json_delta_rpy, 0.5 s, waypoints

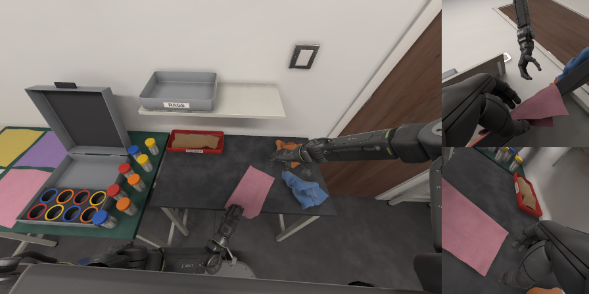R 523 -223 98, 0 0 -100, 51 86 0, 40, tips 13 13 105, 17 66 105, 3 66 105, -11 66 102, -23 68 92. L 350 -63 -1, 77 -43 -47, -41 23 -88, 28, tips 12 -19 105, 17 -60 106, 4 -59 105, -11 -59 102, -23 -62 92. Base. Camera 129 3 708, 63 4 -78, 6 -100 0

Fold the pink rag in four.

{"right": {"position": {"x": -0.2, "y": 0.1, "z": 0.2}, "thumb": {"thumb_x": 0.1, "thumb_y": 0.0, "thumb_z": 0.0}, "index": {"index_x": -0.2, "index_y": 0.3, "index_z": 0.0}, "middle": {"middle_x": 0.1, "middle_y": -0.4, "middle_z": 0.0}, "ring": {"ring_x": 0.0, "ring_y": 0.2, "ring_z": 0.0}, "little": {"little_x": -0.2, "little_y": -0.3, "little_z": 0.0}}, "left": {"position": {"x": 0.5, "y": -0.4, "z": 7.7}, "rotation": {"roll": 0.0, "pitch": 0.1, "yaw": 0.0}, "grip": 0.17, "thumb": {"thumb_x": 0.5, "thumb_y": -9.1, "thumb_z": -1.0}, "index": {"index_x": 0.0, "index_y": 6.9, "index_z": -0.6}, "middle": {"middle_x": -0.2, "middle_y": 5.1, "middle_z": -0.6}, "ring": {"ring_x": 0.2, "ring_y": 6.0, "ring_z": 0.0}, "little": {"little_x": 0.1, "little_y": 7.0, "little_z": -0.4}}, "base": {"forward": -0.1, "left": 0.0, "turn_left": 0.0}}
